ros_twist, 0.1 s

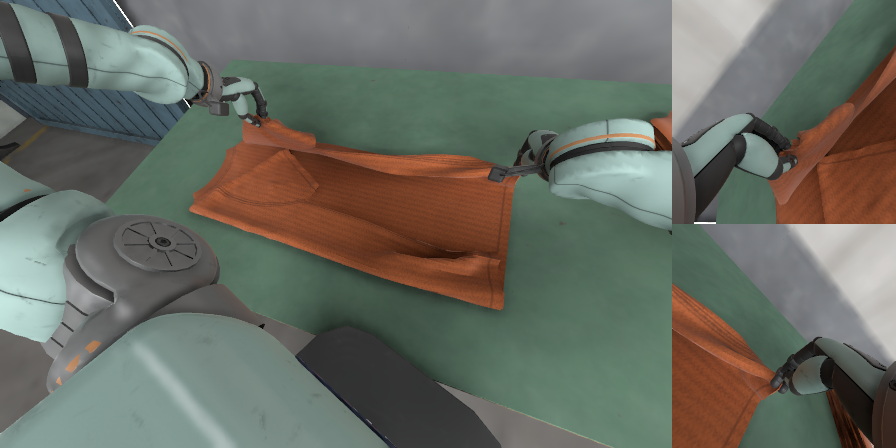R 580 17 74, 17 5 -98, 95 26 18, 0, tips 12 54 95, 17 34 100, 4 35 100. L 397 488 135, 6 1 -100, -98 -17 -6, 1, tips 14 -35 102, 18 -48 104, 4 -49 104. Base. Head 38 50. Camera 165 49 466, 32 39 -86, 60 -79 -14

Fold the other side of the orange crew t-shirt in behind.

right_twist: {linear: {x: -0.008, y: -0.007, z: -0.010}, angular: {x: 0.02, y: -0.09, z: 0.11}}
right_gripper: {position: 0.001}
right_thumb: {thumb_x: 0.000, thumb_y: 0.000, thumb_z: 0.000}
right_index: {index_x: 0.000, index_y: 0.000, index_z: 0.000}
right_middle: {middle_x: 0.000, middle_y: 0.000, middle_z: 0.000}
left_twist: {linear: {x: -0.043, y: -0.011, z: -0.046}, angular: {x: -0.01, y: -0.07, z: -0.07}}
left_gripper: {position: 0.000}
left_thumb: {thumb_x: 0.000, thumb_y: 0.000, thumb_z: 0.000}
left_index: {index_x: 0.000, index_y: 0.000, index_z: 0.000}
left_middle: {middle_x: 0.000, middle_y: 0.000, middle_z: 0.000}
cmd_vel: {linear: {x: 0.000, y: 0.000}, angular: {z: 0.00}}
head: {pan: 0.00, tilt: 0.00}
